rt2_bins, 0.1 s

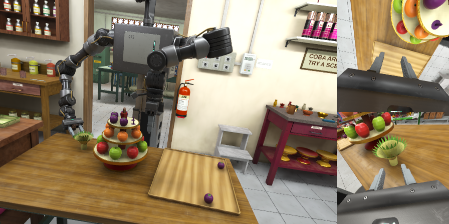R 303 -280 54, 48 79 -37, 85 -52 0, 45. L 454 209 266, 0 0 -100, -99 -16 0, 46. Base. Camera 1208 440 578, -94 -20 -29, -25 96 13

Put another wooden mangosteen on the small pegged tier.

0 128 128 128 128 128 128 152 131 145 119 128 128 138 148 128 128 128
